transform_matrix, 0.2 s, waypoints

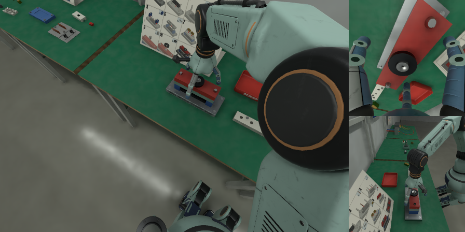R 369 433 899, 0 0 -100, 99 17 0, 142, tips 0 -82 147, 71 41 147, -71 41 147. Base. Camera 22 250 1406, 30 27 -91, 67 -74 0
matrix: -0.170 0.985 -0.004 0.369 0.985 0.170 -0.005 0.433 -0.004 -0.004 -1.000 0.899; gripper: 0.142; thumb: 0.000 -0.082 0.147; index: 0.071 0.041 0.147; middle: -0.071 0.041 0.147
base: 0.000 0.000 0.000

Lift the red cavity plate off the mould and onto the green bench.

matrix: -0.170 0.985 -0.003 0.369 0.985 0.170 -0.004 0.434 -0.004 -0.004 -1.000 0.899; gripper: 0.114; thumb: 0.000 -0.063 0.153; index: 0.051 0.029 0.153; middle: -0.051 0.029 0.153
